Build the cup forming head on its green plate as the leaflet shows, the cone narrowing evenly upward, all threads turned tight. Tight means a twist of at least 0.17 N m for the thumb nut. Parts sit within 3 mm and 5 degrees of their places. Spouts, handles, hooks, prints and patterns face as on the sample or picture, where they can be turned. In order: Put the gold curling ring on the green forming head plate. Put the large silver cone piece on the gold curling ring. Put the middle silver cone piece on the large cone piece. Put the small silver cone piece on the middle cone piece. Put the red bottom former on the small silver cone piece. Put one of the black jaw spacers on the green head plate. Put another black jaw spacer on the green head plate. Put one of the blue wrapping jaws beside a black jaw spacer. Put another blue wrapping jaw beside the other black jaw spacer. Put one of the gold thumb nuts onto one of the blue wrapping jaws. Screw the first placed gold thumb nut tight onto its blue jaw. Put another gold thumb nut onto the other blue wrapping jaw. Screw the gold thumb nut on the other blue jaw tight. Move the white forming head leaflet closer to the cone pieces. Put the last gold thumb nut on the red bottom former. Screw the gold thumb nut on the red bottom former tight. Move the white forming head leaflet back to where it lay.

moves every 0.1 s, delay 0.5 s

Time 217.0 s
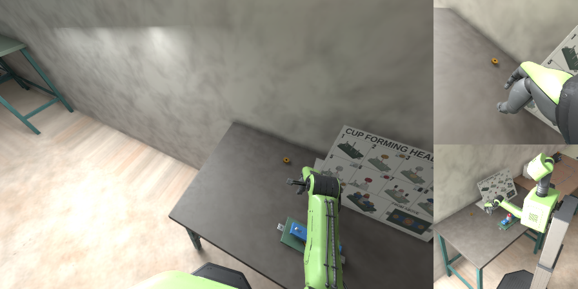C552 R582675339500600499541501591020t516522624i516570625m506543573r490540565e557636246

R495500536500495500500
R495498526500496500500
R496498517
R498499508501499500500
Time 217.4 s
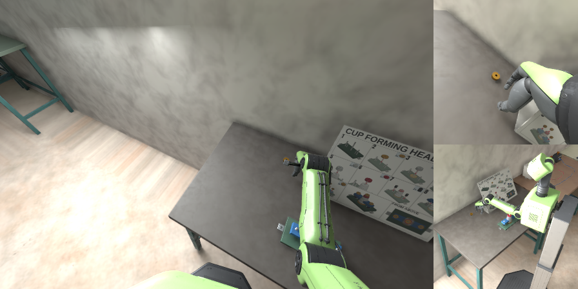C552 R583679360500600500535500593023t515520625i515574625m506543574r490540566e558627266

hold
R500500500
hold
hold
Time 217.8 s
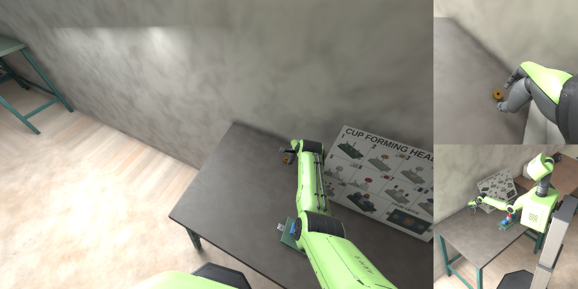C552 R582679372500600499530501595024t515520625i515574625m506543574r490540566e558619278

R499504501
R499509501
R499515502500499500500
R499518502
R499515501
R499511500
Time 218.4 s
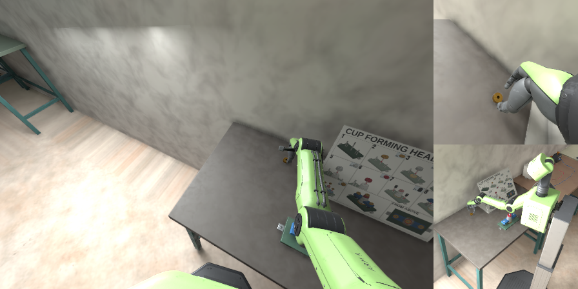C552 R581679373500600500530500595024t515520625i515574625m506543574r490540566e558619279

hold
hold
hold
Rt500506500i500495500
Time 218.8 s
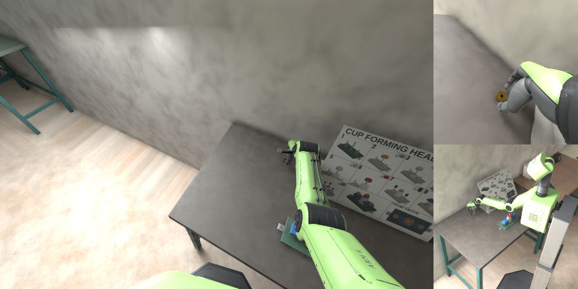C552 R581685374500600500529500596024t515520625i515574625m506543574r490540566e559616282

hold
Rt500506500i500495500
Rt500505500i500495500
Rt500505500i500495500
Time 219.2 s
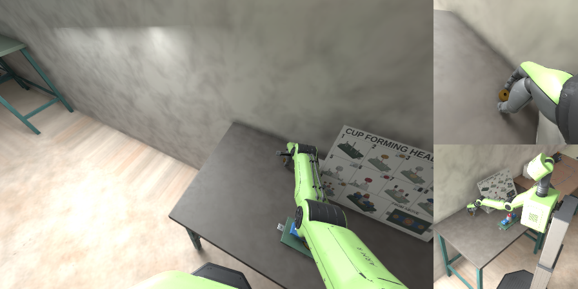C552 R581687374500600500529500596024t515520625i515574625m506543574r490540566e559616282

Rt500505500i500494500
Rt500504499i500495499r500500499
Rt501510497i501489497m500500497r500500497
Rt502517494i503484494
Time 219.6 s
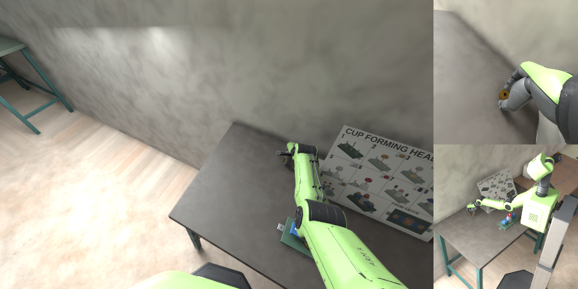C552 R581687374500600500529500596014t515527625i515568626m506543574r490540566e559616282

Ri503484495m500500497r500500497
R500500500t502519495i502483495m500500497r500500497
Rt502518495m500500497
Rm500500497r500500497
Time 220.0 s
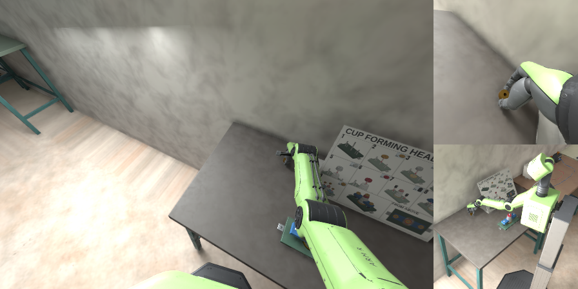C552 R581687374500600500529500596012t515528625i515566626m506544574r490540565e559616282

Rm500500497
Rm500500497r500501497
R500497500
R500493500m500500497r500501498
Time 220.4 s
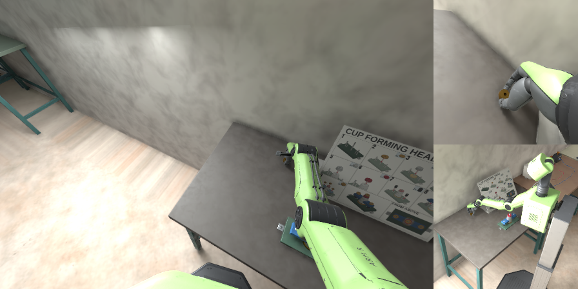C552 R581687374500600500529500596011t515529624i515566625m506544569r490540561e559616282

R500485500
R500476500m500501498r500501498
R499467499
R498461499
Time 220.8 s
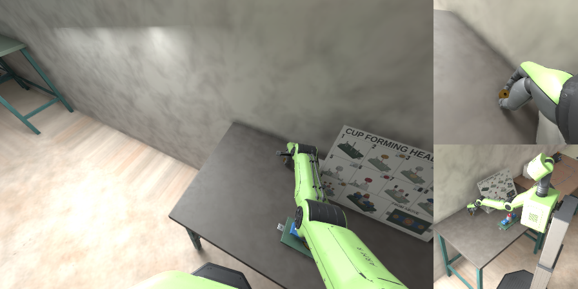C552 R581686373500600500529500596011t515529624i515566625m506544566r490541558e559616282

R493463493500499500500
R486470485500497500500
R480481477499496500500
R478489474500496500500
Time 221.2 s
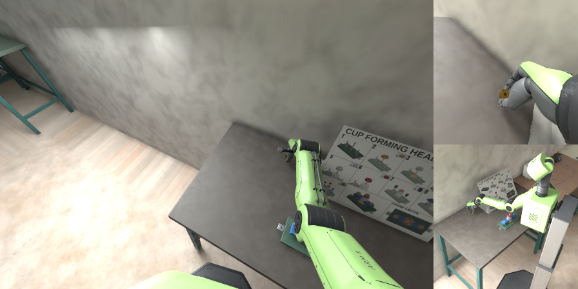C552 R581677373500600500529500596011t515529624i515566625m506544563r490542556e558619279

R481496476500497500500
R486500482500497500500
R491500489
hold
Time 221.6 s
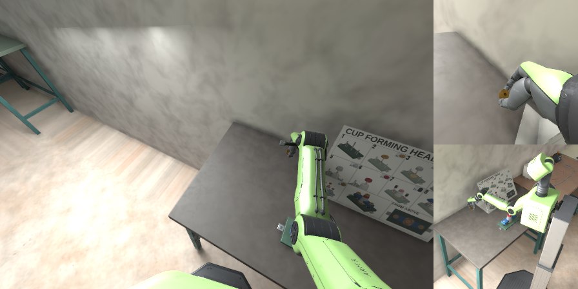C552 R576665368500600500526500596011t515529624i515566625m506545563r490542556e555624273

hold
hold
hold
B499500499
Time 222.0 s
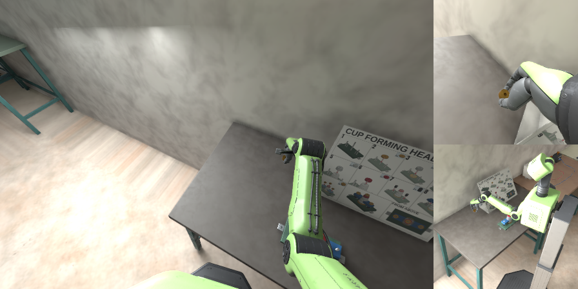C552 R570664360500600501522499597011t515529624i515566625m506545563r490542556e551629266

B493500491
B480500477
R501499497 B466501462
B453501453
B445502443
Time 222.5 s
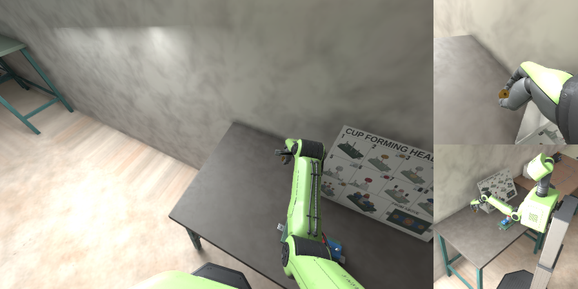C552 R570664360500600500522500597011t515529624i515566625m506545563r490542556e551629265

R499498498t501517495i503482494r500501500 B441503435
B441503433
B445502438
B453501447
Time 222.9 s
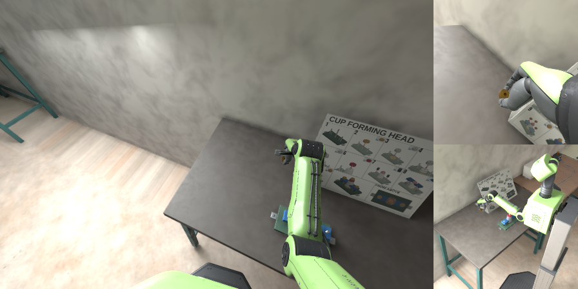C552 R570664359500600500522500597011t515529624i515566625m506545563r490542556e550629265

R499500501 B465501458
B478500473
R500502504
R499502504
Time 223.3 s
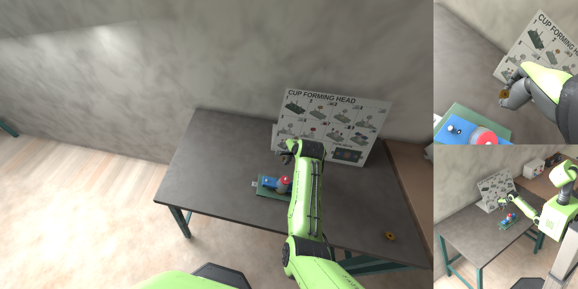C551 R570664360500600500523500597011t514529624i515566625m506545563r490543556e551629266

hold
hold
hold
hold
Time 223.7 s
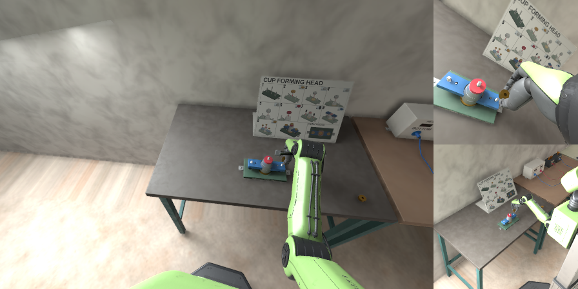C551 R570664360500600501522499597011t514529624i515565625m506545563r490543556e551629266

hold
hold
R500500501
hold
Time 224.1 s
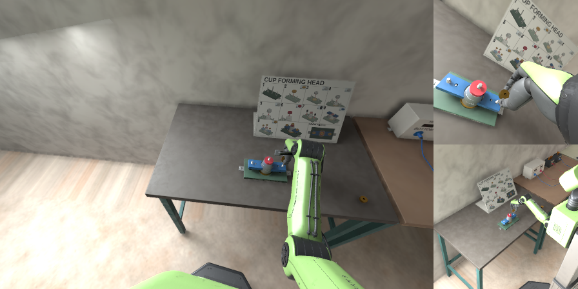C552 R570664360500600500522500597011t514529624i515565625m506545563r490543556e551629265

hold
R500500499
R500500498
R500500497
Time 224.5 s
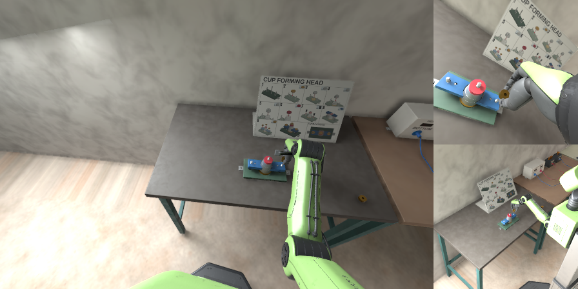C552 R570664359500600500522500597011t514529624i515565625m506545563r490543556e551629265

R500499498
hold
hold
hold
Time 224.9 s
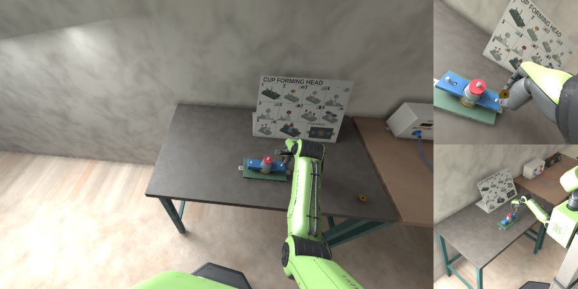C552 R570664359500600500522500597011t514529624i515565625m506545563r490543556e551629265

R500505501
R499511501
R499513500
R499510500
R499508500
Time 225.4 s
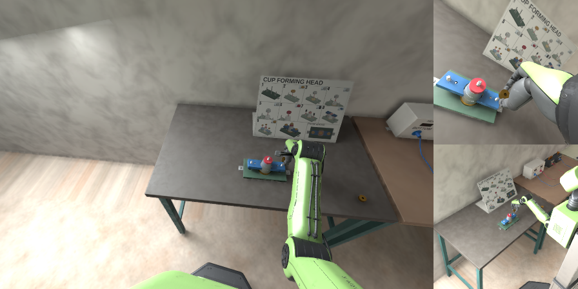C552 R570664359500600500522500597011t514529624i515565625m506545563r490543556e551630265

R500508500
R500508500
R500507500
R500504500
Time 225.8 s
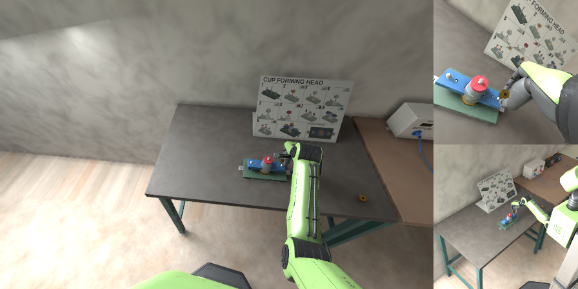C552 R570668359500600500522500597011t514529624i515565625m506545563r490543556e550630264

hold
hold
Rt501509498i501491498
Rt499500500i500499500
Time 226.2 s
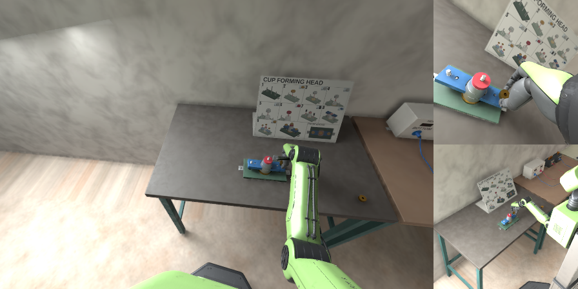C552 R570671359500600500522500597011t514529624i515565625m506545563r490543556e550630264

Rt500499500i500501500
Rt500498500i500503500
R500501500t500497500i500504500
Rt500492500i500508500m500499503r500499502
Rt501488500i500510500m500500506r500499505
Ri500508500m500499507r500499505
Rt501495500m500500506r500499505
Rm500500505r500499505
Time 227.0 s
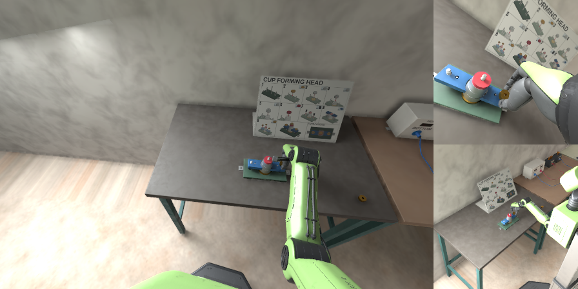C552 R570672359500600500522500597015t514526625i515568625m506545563r490543556e550630264

Rr500499504
Rr500499503
Rm500500501
hold
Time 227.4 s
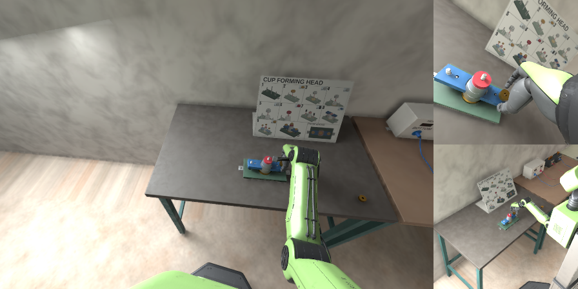C552 R570672359500600500522500597031t515515625i515578625m506544570r490542561e550630264

hold
R498499491
R498498483500501500500
R502499483500503500500
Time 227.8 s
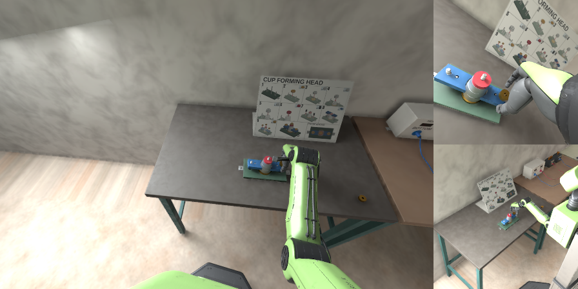C552 R570672359500600500522500597032t515514625i515579625m506544574r490540566e550630264

R507499488500504500500
R508500489499503500500
R505500488499502500500i500493500
R499500486i501493500
R493500487500499500500i501493500
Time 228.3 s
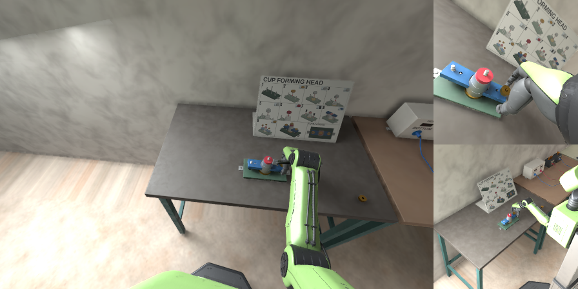C552 R570672354500600501524499597034t515514625i515584626m506544574r490540566e550632259

R487500490500497500500i502493500
R484500495500496500500
R481500502500495500500i502498500
R482500508500494500500i501501500
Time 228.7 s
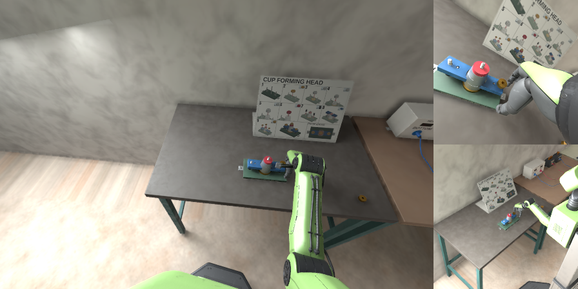C552 R572672350500600500527500596034t515514625i514582626m506544574r490540566e551634255

R488500514500495500500i500503500
R496500517i499504500
R504500516500500500500
R510500512500502500500
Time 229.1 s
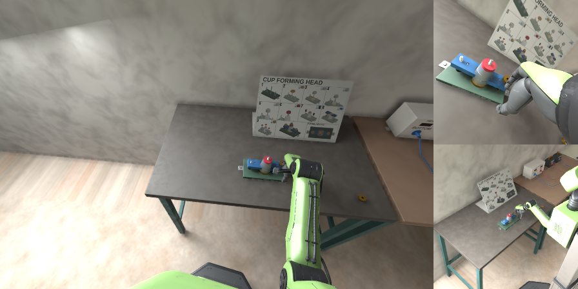C551 R566672347500600500522500597030t515514625i515574625m506544574r490540566e547635253

R513500506500504500500i500502500
R515500501500505500500i499502500
R516500496500505500500
R515500491500504500500
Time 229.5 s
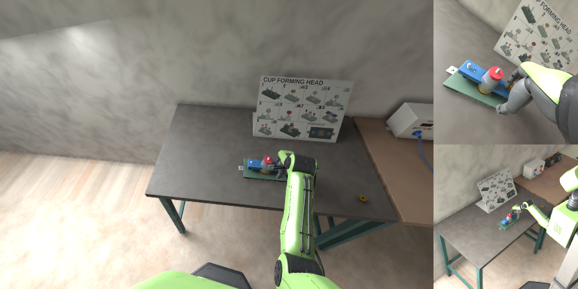C552 R564672353500600500518500598031t515514625i515577625m506544574r490540566e546633258

R510500488500504500500i499495500
R505500486i500494500
R499501486i500493500
R494501486500499500500i501493500
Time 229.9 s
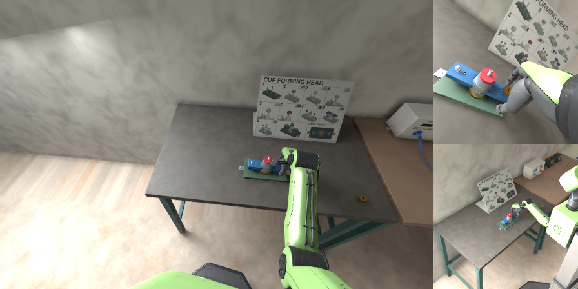C552 R569672354500600500524500597034t515515625i515583626m506544574r490540566e550632259

R488501489500497500500i502493500
R484500494500496500500
R481500501500494500500
R481500507500494500500
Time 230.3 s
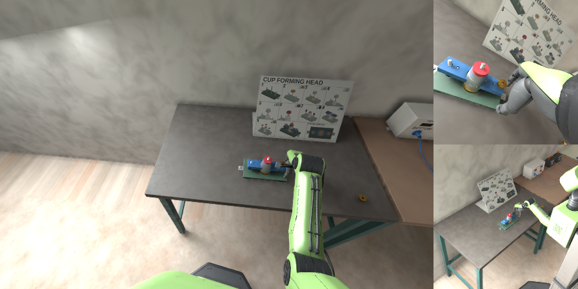C552 R571672350500600500527500596034t515514625i513583625m506544574r490540566e551634256

R487501513500495500500i501503500
R495500517i500504500
R504500516499500500500
R510499512500502500500
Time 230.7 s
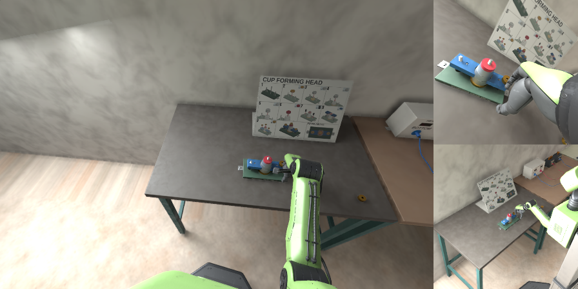C551 R567672348500600500522500597029t515514625i515574625m507544574r490540566e547635253

R513500506500504500500i499502500
R514500501500505500500
R515500495500505500500
R514500491500504500500
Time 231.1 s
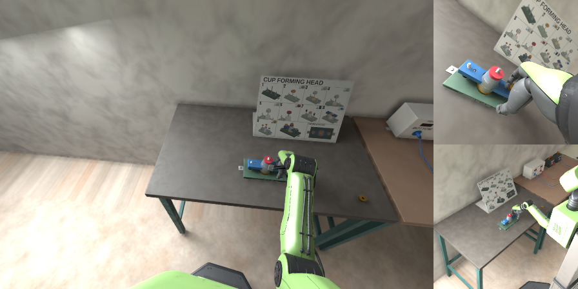C552 R564672353500600500518500598031t515514625i516578625m507544574r490540566e546633258

R511501488500504500500i499495500
R505500486
R499500485i500493500
R494500487500499500500i501493500
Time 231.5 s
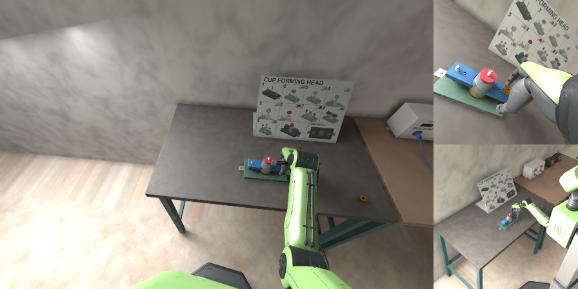C552 R569672354500600500524500597034t515515625i515583625m507544574r490540566e550632259

R489501490500497500500i502493500
R484500494500496500500i502496500
R481500501500494500500
R481500507500494500500i502501500
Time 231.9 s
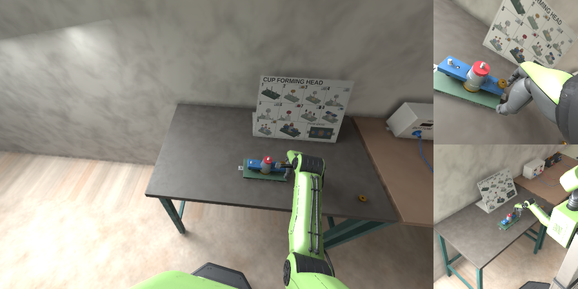C552 R571672350500600500527500596034t515514625i513582625m507544574r490540566e551634255

R488500514500495500500i501503500
R495501517i500504500
R504500516500500500500
R510500512500502500500i499502500
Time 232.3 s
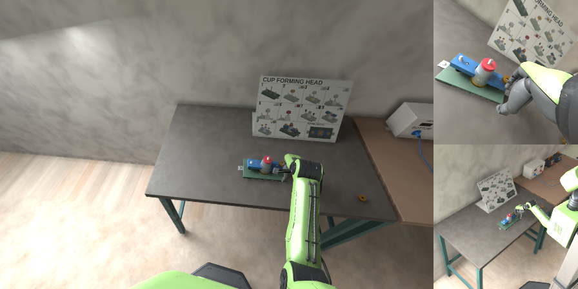C551 R566672347500600500522500597030t515514625i515574625m507544574r490540566e547635253

R513499506500504500500
R514500501500504500500
R515500495500505500500
R515500491500505500500
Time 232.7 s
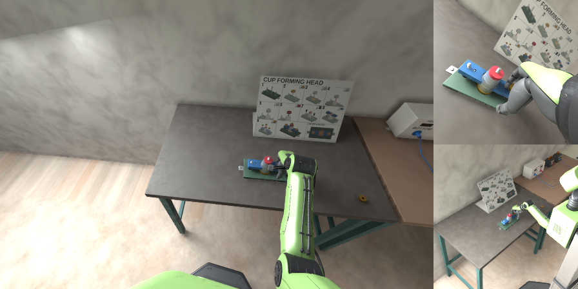C552 R564672353500600500518500598031t515514625i516578625m507544574r490540566e546633258

R511500488500504500500i499495500
R505500486i499494500
R499501486i500493500
R494500487i501493500
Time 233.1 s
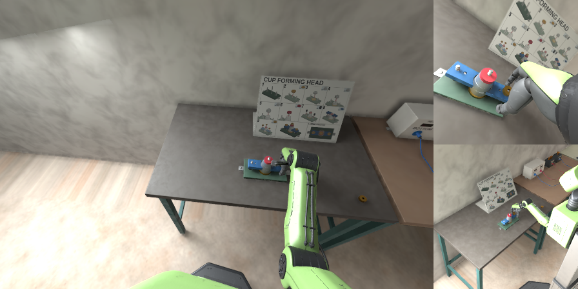C552 R569672354500600500523500597034t515515625i515583625m507544574r490540566e550632259

R488500490500498500500i502494500
R484500494500496500500
R481500501500494500500
R482500506499494500500i501501501
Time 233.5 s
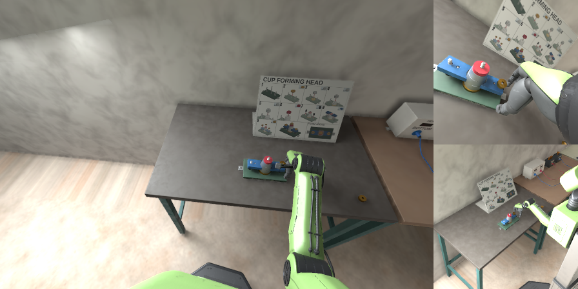C552 R572672350500600500527500596033t515514625i513582625m507544574r490540566e551634255

R488500507499496500500i501503501
R495500503500498500500i500503500
R499500500
Ri500502500
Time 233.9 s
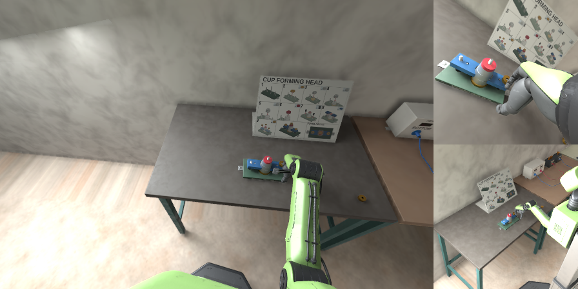C551 R566672347500600500522500597030t515514625i515574625m507544574r490540566e547635253

R500500501i500501500
R499500509
R500500518500499500500
R504500521
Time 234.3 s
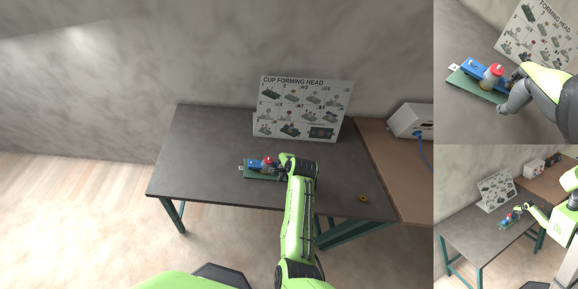C552 R563672349500600500519500598031t515514625i515578626m507544574r490540566e545635254

R508500519500501500500
R512500514500503500500
R514500509500504500500
R512500504500503500500
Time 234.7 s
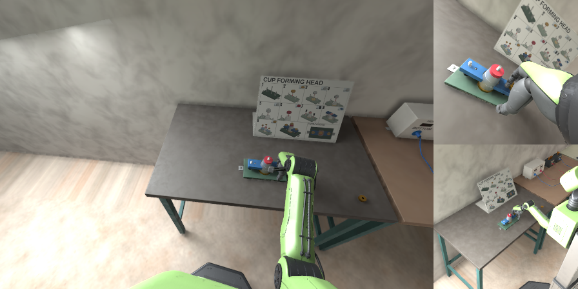C551 R563672352500600500518500598032t515515625i515579626m507544574r490540566e546634257

R508499502500502500500
hold
R501500500
hold
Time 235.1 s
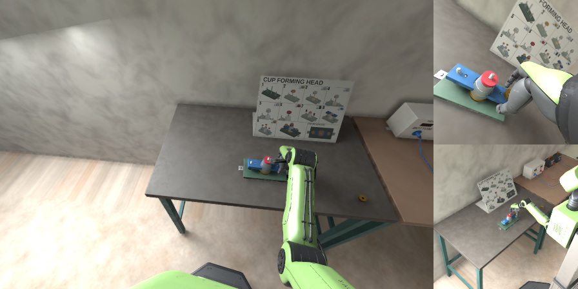C552 R568673358500600500521500598032t515515625i515579626m507544574r490540566e549631263

hold
hold
R498500491
R497500484
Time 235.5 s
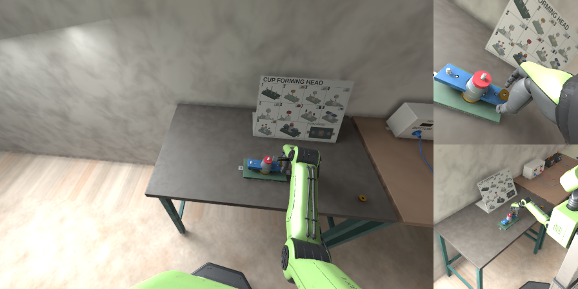C552 R570672359500600500523500597032t515515625i515579626m507544574r490540566e550630264

R502501484501502500500
R508500489501504500500
R508500489
R504500487499502500500i500493500
R499500486
R493500487500499500500i501492500
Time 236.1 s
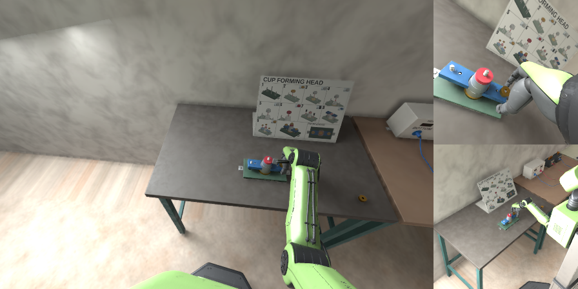C552 R569672355500600500523500597034t515515625i515582626m507544574r490540566e550632259

R488501490500497500500i501493499
R484500495500496500500
R482500502500495500500
R482500508500494500500i501501500
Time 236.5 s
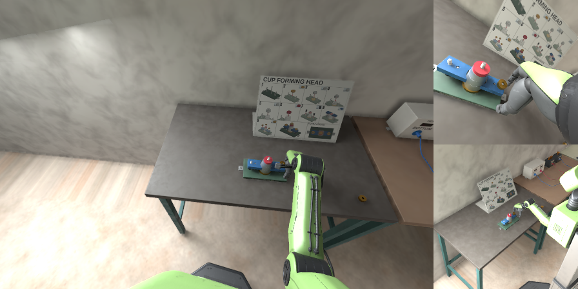C552 R572673350500600500527500596034t515514625i514583626m507544574r490540566e550634255

R488501514499495500500i501503501
R495500517i500504501
R504500516500500500500
R510500512501502500500i499503500
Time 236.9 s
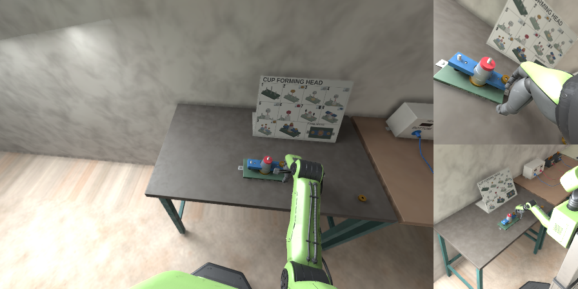C551 R567673347500600501523499597030t515514625i515574625m507544574r490540566e547635253

R513500506500504500500
R515500500500504500500i499503500
R516500495500505500500i499500500
R515500491500505500500i499497500
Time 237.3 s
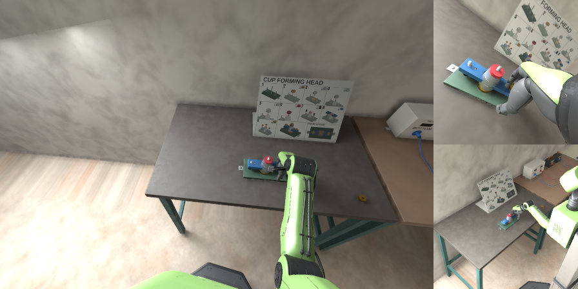C552 R564673352500600500518500598031t515514625i515577625m507544574r490540566e546633258

R510500488500504500500i499495500
R505501487i499494500
R499501486i500493500
R494500486i501493500
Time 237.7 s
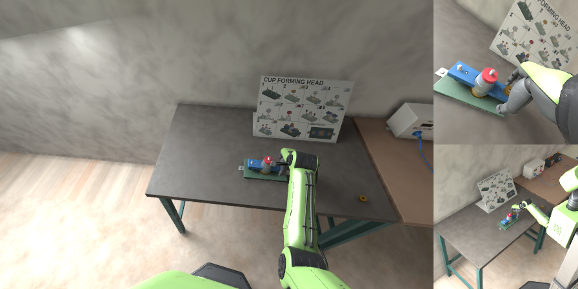C552 R568673354500600500522500597034t515515625i516583626m507544574r490540566e550632259

R489500489500498500500i502493500
R484500495500496500500
R481500501500494500500i502497500
R482500508500494500500i501500500
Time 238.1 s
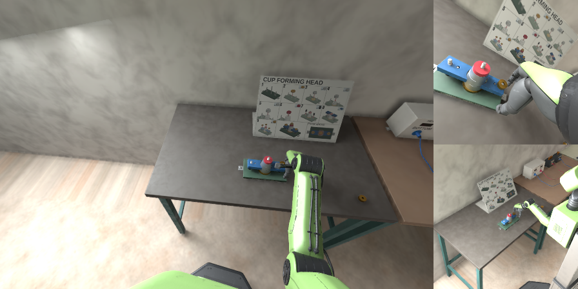C552 R572673351500600500527500596034t515514625i513583626m507544574r490540566e551634255

R488500515500495500500i501503500
R496500520i500504500
R503500521
R507500519500501500500i499503500
